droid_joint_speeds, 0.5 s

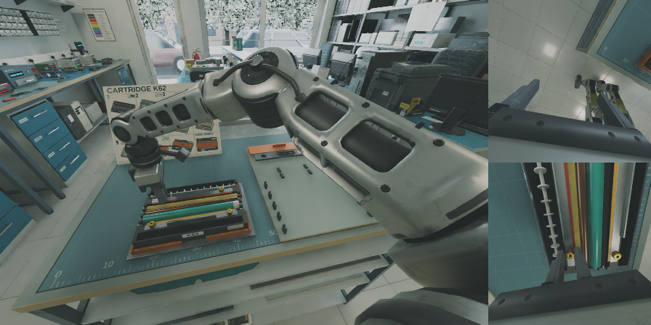R joints 106 -6 -125 58 125 -70 150, 516 30 63, 0 0 -100, -99 12 0, 19. L joints 2 112 10 113 115 -92 25, 334 391 220, 0 0 -100, 0 -100 0, 110. Torso joints 420. Base. Head -25 37. Camera 119 -37 428, 72 -34 -60, -42 -91 0

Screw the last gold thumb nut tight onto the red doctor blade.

[-0.13, 0.08, 0.25, 0.01, -0.29, -0.12, -1.98, 0.83, 0.00, 0.00, 0.00, 0.00, 0.00, 0.00, 0.00, 0.00, 0.002, 0.000, 0.000, 0.000, 0.00, 0.00]
